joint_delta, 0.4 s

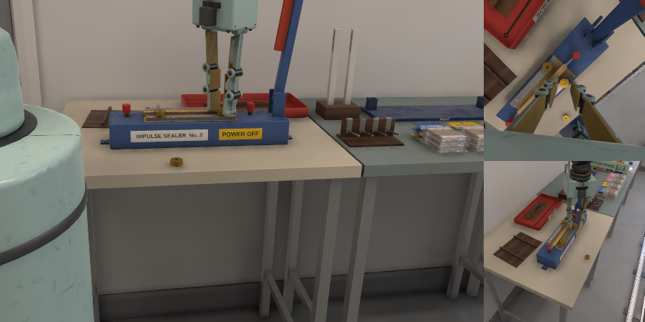R joints 34 43 113 1 23 18, 617 -395 103, 0 0 -100, -80 -60 0, 36. Torso joints 164. Base. Camera -530 -194 408, 91 -20 -36, -20 -98 4

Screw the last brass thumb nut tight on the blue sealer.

R490470589503442255506 B500500500
